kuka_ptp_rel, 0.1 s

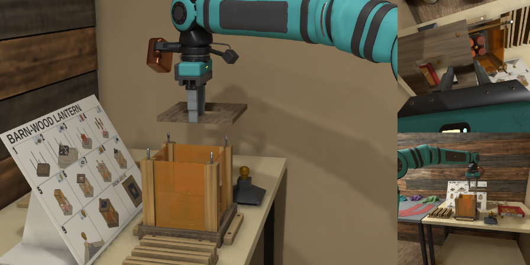R joints 24 8 82 0 90 -33, 677 -275 249, 0 0 -100, -16 99 0, 45. Camera 160 847 518, 40 -88 -24, -91 -41 -2

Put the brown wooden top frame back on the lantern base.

PTP_REL {A1 -0.39, A2 -0.20, A3 0.79, A4 0.00, A5 -0.58, A6 0.39}
GRIP(29.5)
